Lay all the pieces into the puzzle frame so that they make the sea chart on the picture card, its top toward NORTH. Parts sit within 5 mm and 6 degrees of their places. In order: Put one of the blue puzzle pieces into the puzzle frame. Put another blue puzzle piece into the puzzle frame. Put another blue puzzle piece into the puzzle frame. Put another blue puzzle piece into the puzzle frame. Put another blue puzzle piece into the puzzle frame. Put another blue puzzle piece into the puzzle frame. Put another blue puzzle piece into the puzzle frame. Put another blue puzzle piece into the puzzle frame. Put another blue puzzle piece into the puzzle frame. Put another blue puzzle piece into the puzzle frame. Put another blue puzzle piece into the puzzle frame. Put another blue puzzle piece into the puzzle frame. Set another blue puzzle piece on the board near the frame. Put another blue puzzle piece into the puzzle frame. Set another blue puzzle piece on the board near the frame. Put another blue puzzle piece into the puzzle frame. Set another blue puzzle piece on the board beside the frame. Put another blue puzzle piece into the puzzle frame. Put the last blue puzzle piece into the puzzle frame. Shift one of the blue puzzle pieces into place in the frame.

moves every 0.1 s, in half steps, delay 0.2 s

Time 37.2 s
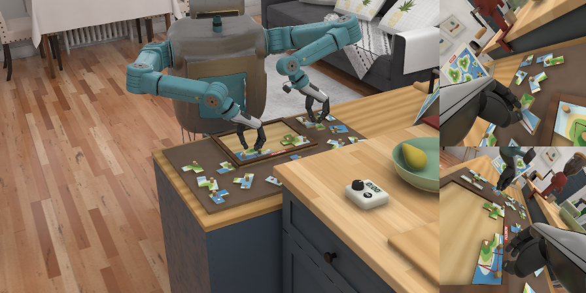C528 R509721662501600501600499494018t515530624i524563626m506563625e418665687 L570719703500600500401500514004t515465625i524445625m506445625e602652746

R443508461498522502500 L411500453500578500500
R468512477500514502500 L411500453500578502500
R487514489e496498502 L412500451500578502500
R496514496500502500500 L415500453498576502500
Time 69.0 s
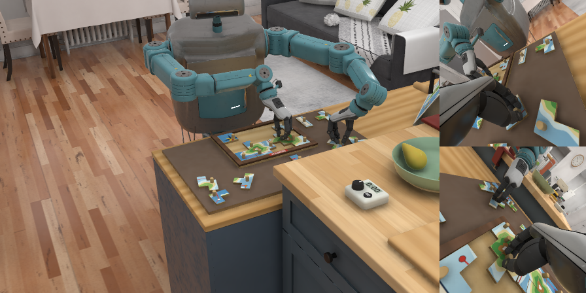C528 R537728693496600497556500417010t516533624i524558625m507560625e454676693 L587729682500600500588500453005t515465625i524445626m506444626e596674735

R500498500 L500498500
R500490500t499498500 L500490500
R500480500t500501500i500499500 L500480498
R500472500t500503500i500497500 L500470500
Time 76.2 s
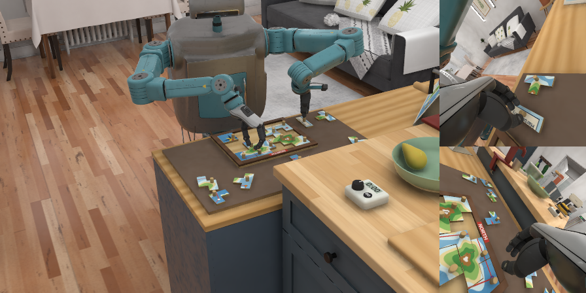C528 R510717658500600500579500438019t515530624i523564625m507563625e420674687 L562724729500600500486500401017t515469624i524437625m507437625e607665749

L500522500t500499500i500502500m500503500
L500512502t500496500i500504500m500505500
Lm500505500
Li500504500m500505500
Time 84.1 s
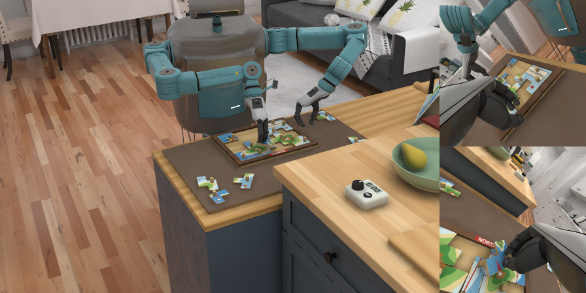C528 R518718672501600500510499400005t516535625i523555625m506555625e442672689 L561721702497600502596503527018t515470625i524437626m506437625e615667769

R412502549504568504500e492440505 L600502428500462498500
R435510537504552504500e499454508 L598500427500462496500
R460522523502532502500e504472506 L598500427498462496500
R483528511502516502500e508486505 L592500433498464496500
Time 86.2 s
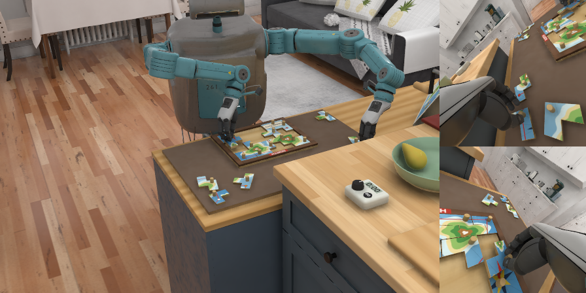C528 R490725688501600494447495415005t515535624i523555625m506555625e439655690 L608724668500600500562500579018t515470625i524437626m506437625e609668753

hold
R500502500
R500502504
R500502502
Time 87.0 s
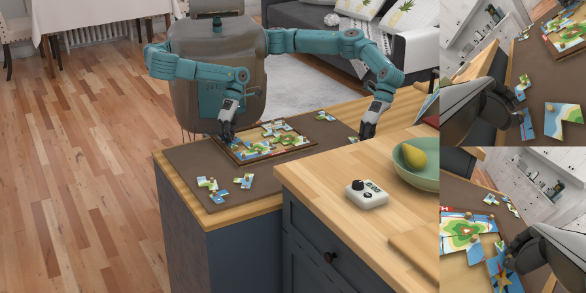C528 R490727688501600494448495415005t515535624i523555625m506555625e439656690 L608724668500600500562500579018t515470625i524437626m506437625e609668753

R498506500t500503500i500499500 L500524500498500500500t500497500i500503500m500503500
Rt500501500i500499500m500499500 L500512500t500494500i500506500m500505500
Rt500499500i500501500m500501500 Lm500505500
Ri500502500m500502500 Lt500494500i500506500m500505500
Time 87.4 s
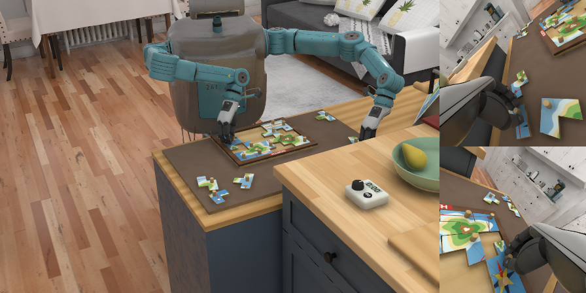C528 R490728688501600494447495415005t515535624i523555625m506555625e439657690 L609729668500600500562500579018t515470625i524437626m506437625e609670753

Rt500498500i500503500m500503500 Lt500495500i500506500m500505500
Rt500497500i500503500m500503500 Li500506500m500505500
Rt500494500i500506500m500506500 Lt500497499i499502499m500501499
Rt499494500m500506500 Lt500495498m500502498
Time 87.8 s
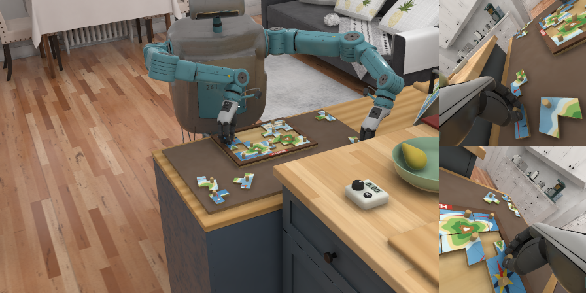C528 R490728688501600494447495415008t516534624i523557625m506556625e439657690 L609730668500600500562500579005t515464625i524444626m506443626e609670753

Rt499494500
Rt499495500 Lt501495498
R500498500 Li500502499
R500490500t500497501 L500492500
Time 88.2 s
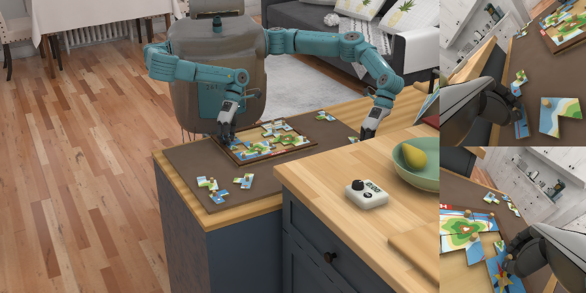C528 R490728688501600494447495415018t515529624i523562625m506563625e439657690 L609730668500600500562500579004t515463625i524444626m506443625e609670753

R500480500t500499501 L500482500
R500472500t500503500 L500468500
R500470498500498500500t500505500 L498460500
R499476488500490500500 L484458505500494500500e507474517
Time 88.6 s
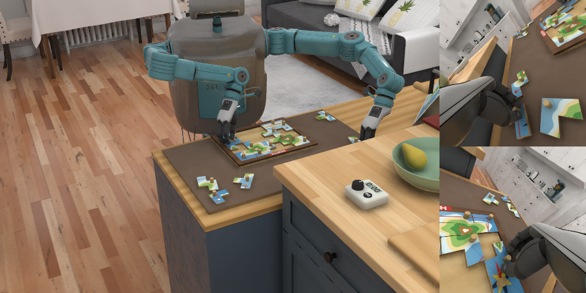C528 R490727688501600494448495415022t515526624i523563625m506563625e439656690 L609729668500600500561500579004t515463624i524445625m506443625e609670753

R494486475500478500500 L461464509502484500500e511470533
R488494453502458500500e438482497 L430478517502472498500e516468547
R483498434502440500500e412486497 L402490524500462500500e516468551
R482498426502432500500e400494500 L388496527498458502500
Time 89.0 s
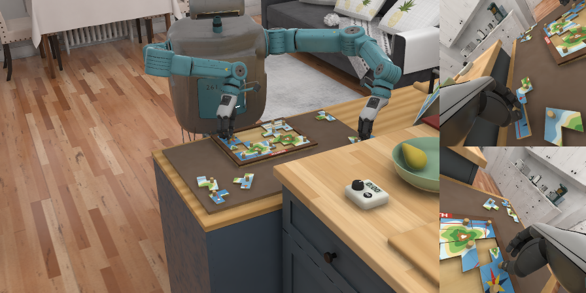C528 R490721686501600494454495411018t515530625i523563625m506563625e435653690 L605720669500600500557500582004t515463624i524445625m506443625e610665757

R482500428502430500500e399506504 L385498529500458502500
R482500426500430500500e403506510 L385500529502458502500e500490502
R482502424500430502500 L385500529500456502500e495508486
R484500423502428502500 L386500527500454502500
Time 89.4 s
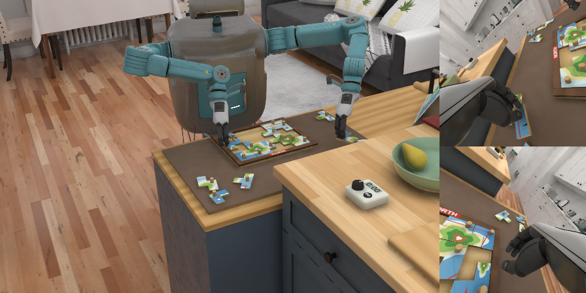C528 R486721672503600497498497400018t515530625i523563625m506563625e416651690 L584719674501600500532500595004t515463624i524445625m506443625e612658764

R482500422502426500500 L382498527500454502500
R480500424500430500500 L388500525500456500500
R481500430500436500500 L398500524500458500500
R485500435500442500500 L406500523500462502500t499496499e436470415
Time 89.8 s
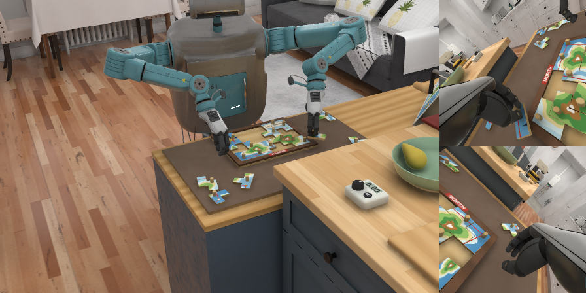C528 R482721656502600500548499412018t515530625i523563625m506563625e400654693 L560719681500600500501500600004t515463624i524445625m506443625e609657757

R487500435498444500500 L408500523500464502500e428472416
R487500437498442500500e515562485 L408500523500464500500e417478413
R487498439498442502500e532576480 L402500524500462500500e399484412
R485504439498440502500 L392502526502458502500e374480414
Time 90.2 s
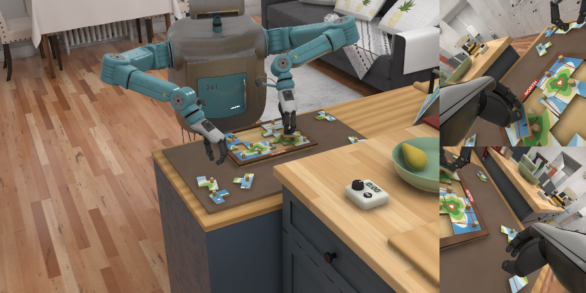C528 R479721642501600501580500441018t515530624i523563625m506563625e398659693 L539719686500600500473500596004t515463624i524445625m506443625e597651740

R486504447498448502500 L390500527502456502500e361482425
R491508465498464500500 L396498526500458500500e364488441
R495512482498482500500 L414506523500466500500e391506457
R499516492 L443518514500478500500e426514474
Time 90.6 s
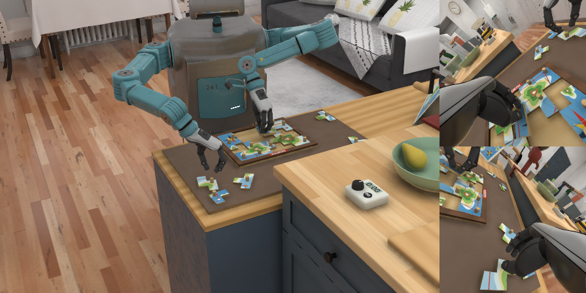C528 R476721630500600501597500477018t515530625i523563625m506563625e408672689 L517719691500600500446500584004t515463624i524445625m506443625e572647723

R500510496498498502500 L471526506500488500500e459518485
L490528503
L498524502
hold
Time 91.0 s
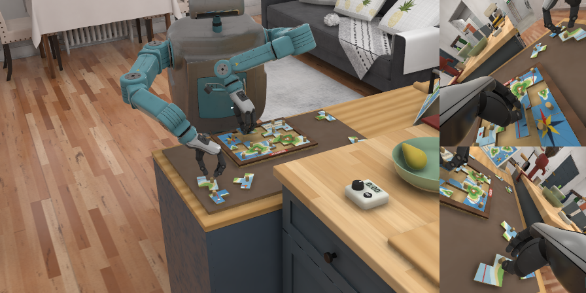C528 R476723628500600500599500486018t515530625i523563625m506563625e413673688 L504721695500600500432500573004t515463624i524445625m506443625e555649716

L500502500
hold
hold
hold
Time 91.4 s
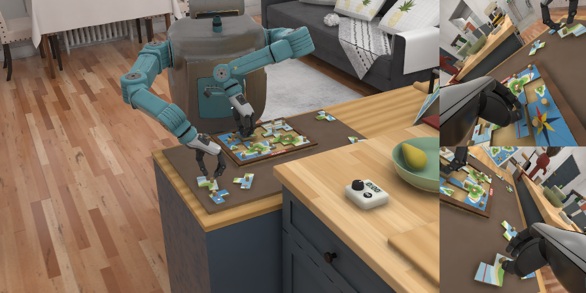C528 R475724628500600500599500486018t515530624i523563625m506563625e413674688 L504725695500600500431500573004t515463624i524445625m506443625e554651716

hold
L498502500502502494500
L496506502505502488500
L496508502505502490500
L500508500
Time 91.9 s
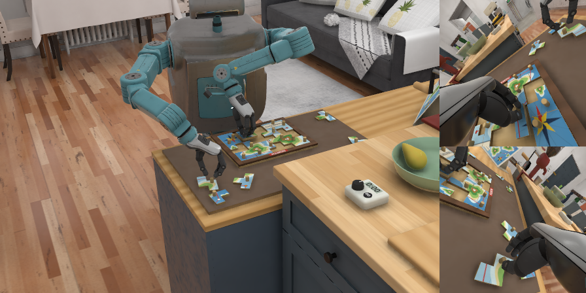C528 R475724628500600500599500486018t515530625i523563625m506563625e413674688 L504725695501600501432500573004t515463624i524445625m506443625e554651715

L502508500
L500508500
L498508500
L496508498t501496499m500503499
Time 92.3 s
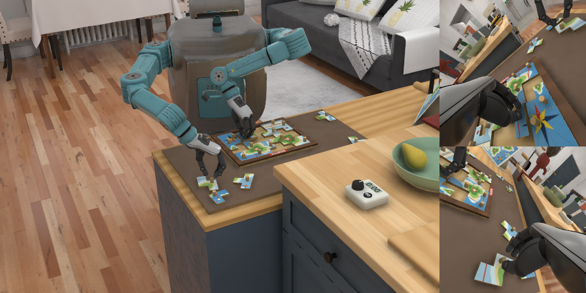C528 R475724628500600500599500486018t515530624i523563625m506563625e413674688 L504726695506600503432502574004t515463624i524445625m506443625e551652715

L496508496
Lt501497499m500502499
L500504498t500499500i500501500m500501500
Lt500501500i500499500m500499500
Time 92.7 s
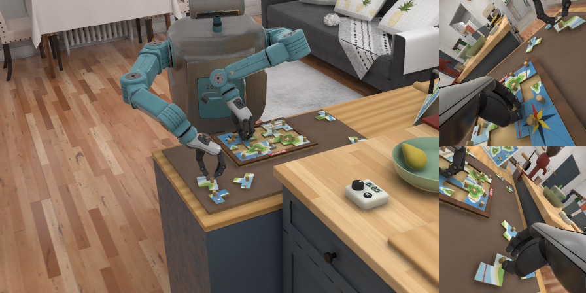C528 R475724628500600500599500486018t515530625i523563625m506563625e413674688 L503728695506600503432502574004t515463624i524445625m506443625e550653714

Lt500501500i500498500m500498500
Lt500502500i500497500m500497500
Lt500503500i500497500m500497500
Lt500507500i500494500m500495500
Lt501508500i500494500
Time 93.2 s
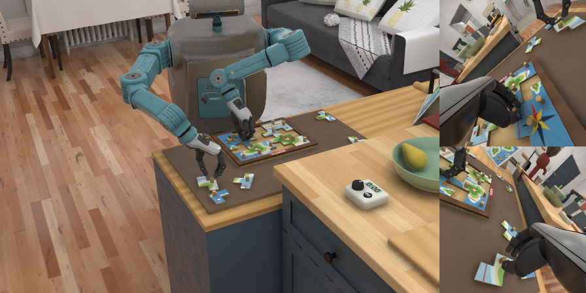C528 R475724628500600500599500486018t515530625i523563625m506563625e413674688 L503728694506600503433502574007t515464624i524443625m506441626e550653714

Lt501508501i500494501m500498500
Lt501507501i500496501
L500500500t501506501
L500494500i500497500
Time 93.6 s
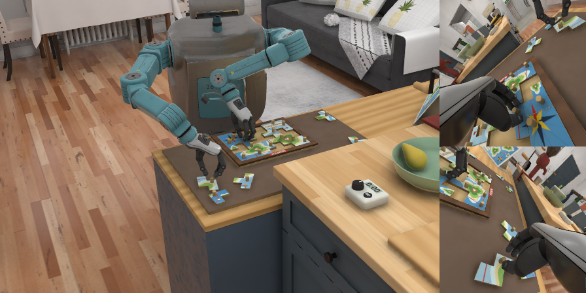C528 R475724628500600500599500486018t515530625i523563625m506563625e413674688 L503728694506600503433502574017t515469624i524438625m506437625e551653714

L500482500
L500472500t500499500i499500500
L502468500t499497500i500501500
L518474499500504500500t499496500i500502500
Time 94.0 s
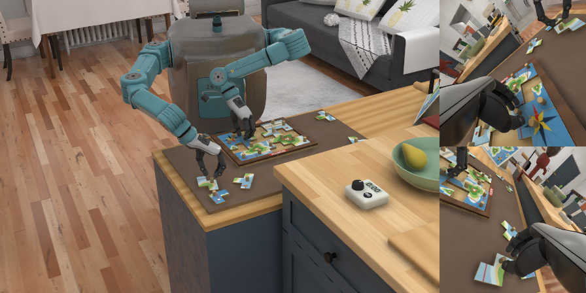C528 R475724628500600500599500486018t515530625i523563625m506563625e413674688 L503726694506600503433502574023t516474624i524435625m506437625e551653715

L541484495500512500500
L579494492500524500500e588482529
L609498489500534502500e628484550
L626500486500540502500e651494572
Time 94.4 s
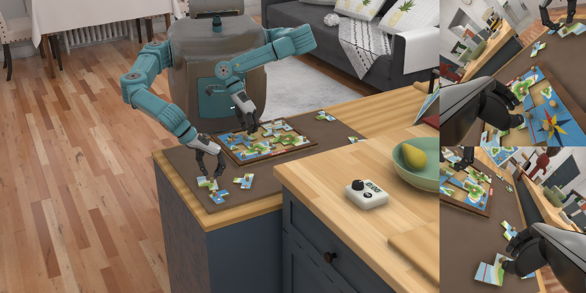C528 R475724628500600500599500486018t515530625i523563625m506563625e413674688 L509721694506600502437502578018t515470624i524437625m506437625e556649717

L627500486500540502500e651504592
L627500488500538502500e644512612
L627500488500538502500e625524622
L627500486500540502500e610532631
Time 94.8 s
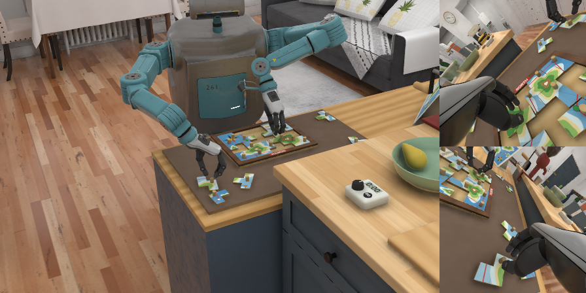C528 R476724628500600500599500486018t515530625i523563625m506563625e413674688 L531721691505600501458501591018t515470624i524437625m506437625e585648730

L627500486500540502500e588538631
L627500486500540502500e566546624
L629500486500540502500e546550606
L629500486500540502500
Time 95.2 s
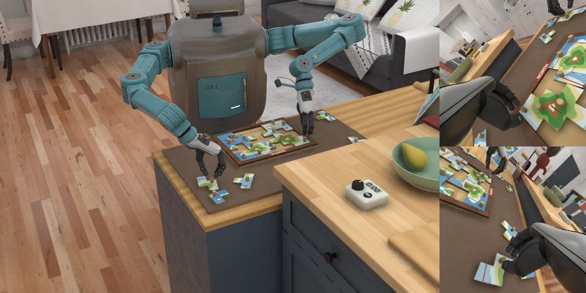C528 R475724628500600500599500486018t515530625i523563625m506563625e413674688 L561721687503600500489501599018t515470624i524437625m506437625e608654757

L627498486500538502500
L617498487500536500500
L601502488500532500500
L571508492500524500500
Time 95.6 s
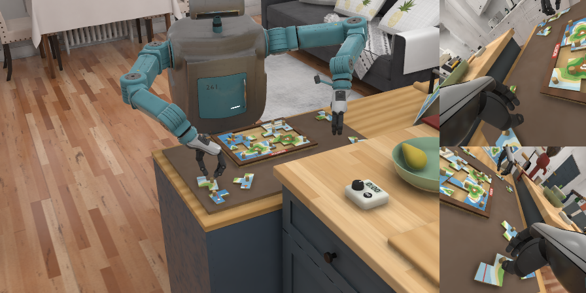C528 R475724628500600500599500486018t515530624i523563625m506563625e413674688 L588721684500600500516500599018t515470624i524437625m506437625e616663775

L541512495500514500500
L516514497
L504512498500502498500
L500508500
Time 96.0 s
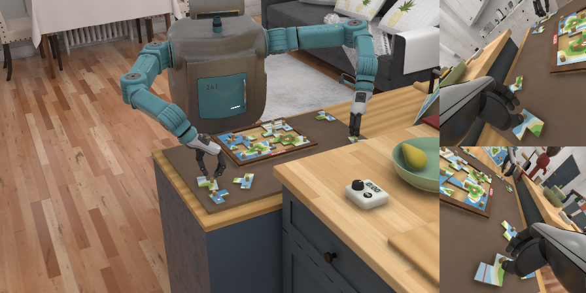C528 R475724628500600500599500486018t515530625i523563625m506563625e413674688 L601723683500600500530500595018t515470624i524437625m506437625e616665776

hold
hold
hold
hold
R500488500 L484486503500502500500
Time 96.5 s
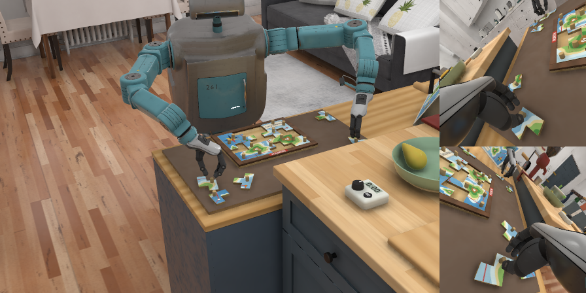C528 R475724628500600500599500486018t515530625i523563625m506563625e413674688 L601724683500600500531500595018t515470624i524437625m506437625e616665776

R500480502 L463476505500504500500
R500488502 L431480511500506500500e500486502
R500506502 L402492516500508500500e498484498
R498514500 L388498517500508500500
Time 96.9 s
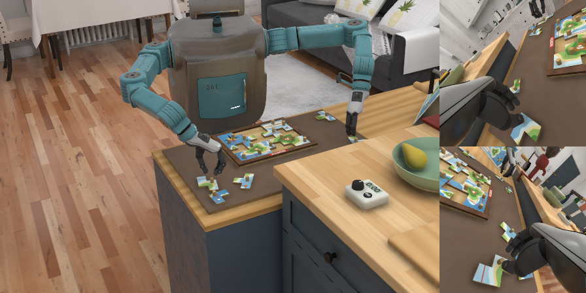C528 R476721628500600500599500486018t515530625i523563625m506563625e413673688 L596721683500600500532500595018t515470624i524437625m506437625e616665776

R498512500 L386500517500508500500
L386500517502510502500
L386500519502510502500
L386500519500510500500e484476451
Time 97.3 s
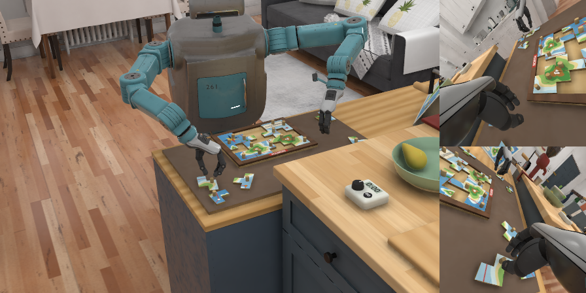C528 R475724628500600500599500486018t515530625i523563625m506563625e412674688 L573721687501600500538500593018t515470624i524437625m506437625e615662774

L388500517500510500500e480472446
L396500516500508502500e476476444
L411502515500506502500
R502502500 L437504511500506502500
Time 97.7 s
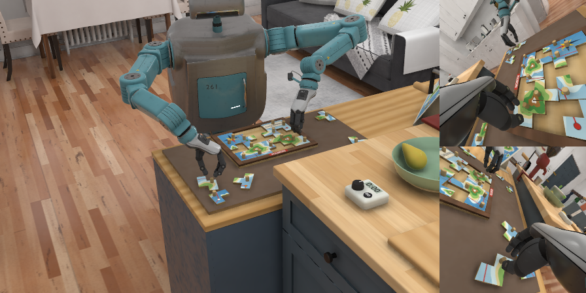C528 R475724628500600500599500486018t515530625i523563625m506563625e412674688 L549720691501600500544500590018t515470624i524437625m506437625e612657764

L463506505
L484506503
L496506502
hold
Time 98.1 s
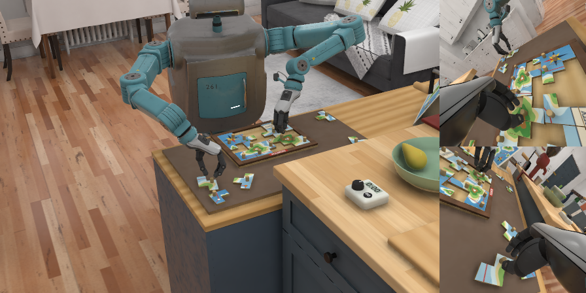C528 R475724628500600500599500486018t515530625i523563625m506563625e413674688 L538721693500600500547500588018t515470624i524437625m506437625e608655755

hold
hold
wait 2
L498514498
L498528498
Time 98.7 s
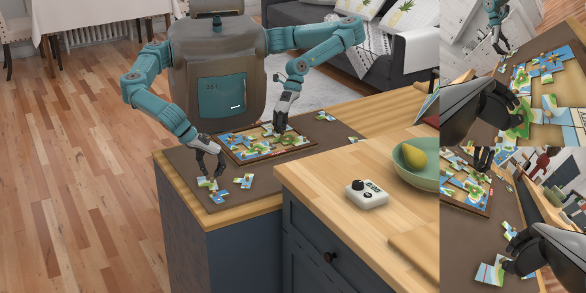C528 R475724628500600500599500486018t515530625i523563625m506563625e413674688 L538722693500600500547500588018t515470624i524437625m506437625e608656755

L498530500
L500524500
hold
hold
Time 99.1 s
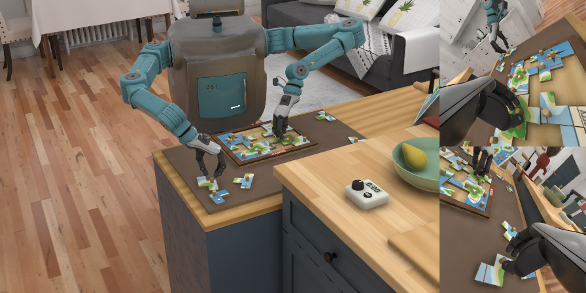C528 R475724628500600500599500486018t515530625i523563625m506563625e413674688 L537726693500600500547500588018t515470624i524437625m506437625e608658753

L500500500
Lt500495500i500505500m500505500
hold
Lt500495500i500505500m500506500
Lt500495500i500505500m500506500
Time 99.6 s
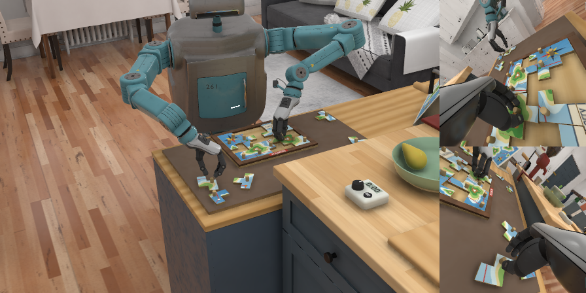C528 R475724628500600500599500486018t515530625i523563625m506563625e413674688 L537728693500600500547500588016t515469624i524438625m506438626e608659753

Lt500495500i500505500m500506500
Lt500500499i500506500m500501500
Lt500496498i499502499m500502498
hold
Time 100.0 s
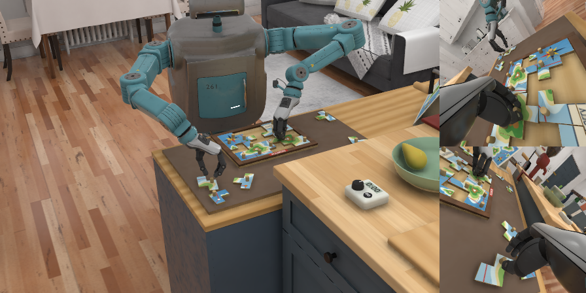C528 R475724628500600500599500486018t515530624i523563625m506563625e413674688 L537728693500600500547500588005t515464625i524444626m506444626e608659753

L500498500t501494499i499500499
L500492500t501495499
L500486500t501496499
L500484500
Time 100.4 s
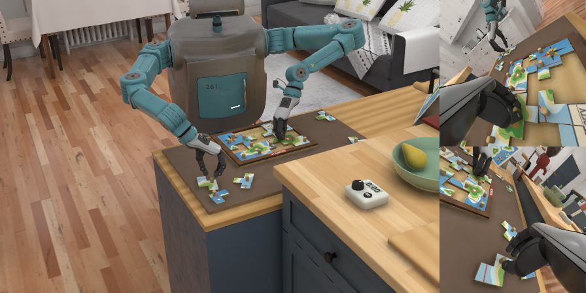C528 R475724628500600500599500486018t515530625i523563625m506563625e413674688 L537728693500600500547500588005t515464624i524444626m506445625e608659753

L500486500500496500500
L500492502500488500500
L500496502500488500500
L500500500
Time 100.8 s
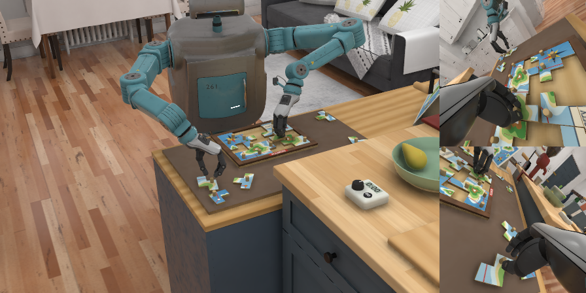C528 R475724628500600500599500486018t515530625i523563625m506563625e413674688 L537725693500600500547500588005t515463624i524443626m506444625e608658754

hold
L500502500
hold
hold
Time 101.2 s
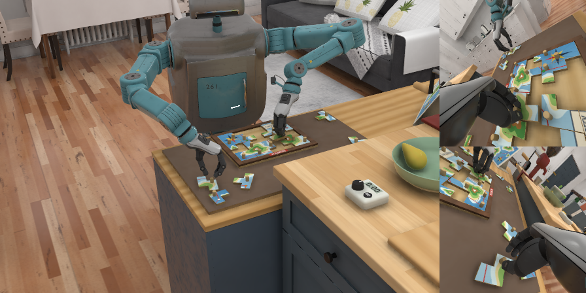C528 R475724628500600500599500486018t515530625i523563625m506563625e413674688 L537725693500600500542500591005t515463624i524443626m506444625e608658753

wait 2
L500502500500506502500e502496504
L500506498500510506500e502496506
L500506498500508506500
R500500500 L500506498500504502500
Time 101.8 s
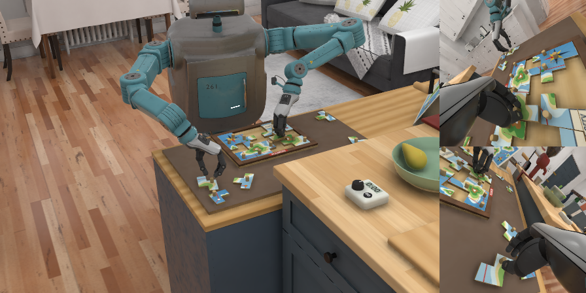C528 R475724628500600500599500486018t515530625i523563625m506563625e413674688 L537725693499600500544501590005t515464624i524443626m506444625e608658754

hold
L500504498t499497499i500502499m500501500
L500502502
L502502504
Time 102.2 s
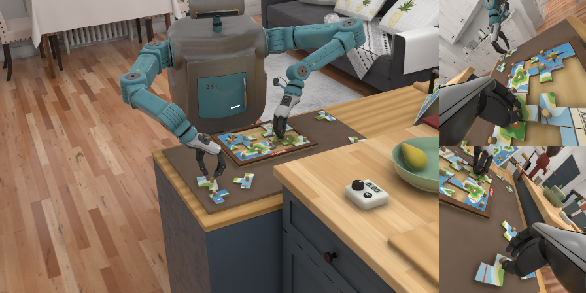C528 R475724628500600500599500486018t515530625i523563625m506563625e413674688 L537726693497600500547501588005t515464624i524443626m506444625e608658754

L502502502
R500502500 L500504500
R500514500 L498506498
R500528500 L500506500
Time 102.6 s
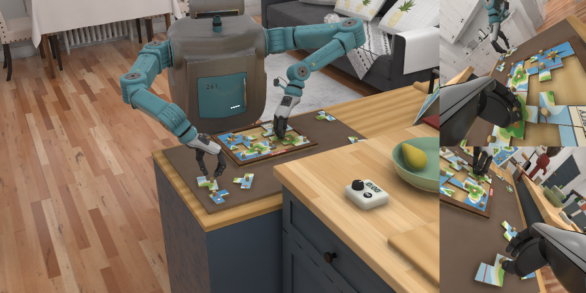C528 R475724628500600500599500486018t515530625i523563625m506563625e413674688 L537727693497600500547501589005t515464624i524444625m507444626e608658754

R500530500 L500506500
R500522500t500503500i500497500m500497500 L500506500
R500512500t500505500i500495500m500495500 L500504500t500499500i500501500m500501500
Rt500505500 Lt500501500i500499500m500499500
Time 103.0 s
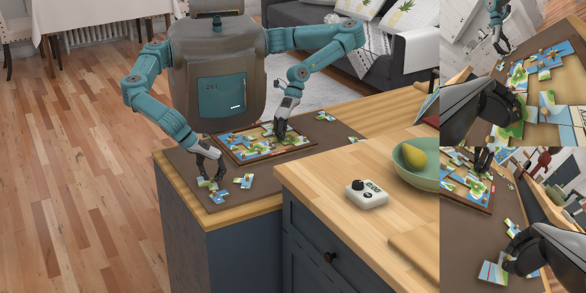C528 R475729628500600500599500486017t515531625i523563625m506563625e413676688 L537728693497600500547501589005t514464624i524444625m507444626e608659754

R500500500t500505500i500495500m500495500 Lt500501500i500498500m500498500
Rt500505500i500495500m500495500 Lt500502500i500498500m500497500
Rt500505500i500495500m500495500 Lt500503500i500497500m500496500
Rt500502499i500499499m500499499 Lt500506500i500495500m500493500
